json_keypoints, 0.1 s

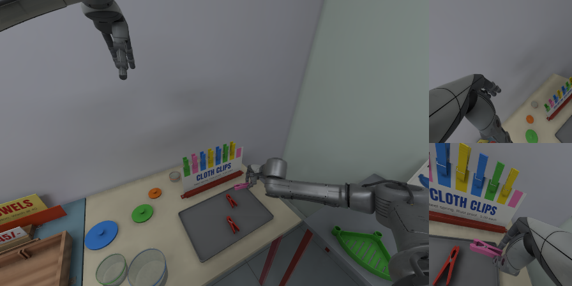R 678 -391 76, 7 19 -98, 98 -22 3, 3, tips 16 37 133, 17 64 134, 7 49 67, -11 47 60. L 676 20 638, 0 0 -100, -100 0 0, 104, tips 9 10 133, 25 -112 135, 7 -113 135, -11 -113 131. Base. Camera 140 -32 737, 79 -27 -56, -32 -95 0
{"right": {"points": [669.2, -413.8, 193.8, 666.8, -388.7, 75.9, 689.4, -393.7, 76.6], "thumb": [16.4, 36.6, 133.0], "index": [17.5, 63.6, 134.5], "middle": [6.9, 48.5, 67.4], "ring": [-11.0, 46.7, 59.8]}, "left": {"points": [676.2, 19.5, 758.2, 614.1, 19.8, 638.4, 737.8, 19.8, 638.1], "thumb": [8.8, 9.9, 133.1], "index": [24.9, -112.4, 134.8], "middle": [6.5, -112.6, 135.3], "ring": [-11.3, -113.2, 131.3]}, "base": [0.0, 0.0, 0.000]}

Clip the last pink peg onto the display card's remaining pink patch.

{"right": {"points": [675.6, -394.8, 227.1, 673.3, -388.7, 106.9, 693.0, -392.2, 108.0], "thumb": [19.4, 66.2, 119.9], "index": [22.9, 35.1, 120.4], "middle": [6.9, 48.0, 67.7], "ring": [-11.0, 46.1, 60.0]}, "left": {"points": [676.4, 20.0, 758.2, 614.3, 20.1, 638.4, 738.0, 20.1, 638.1]}, "base": [0.1, 0.0, 0.000]}
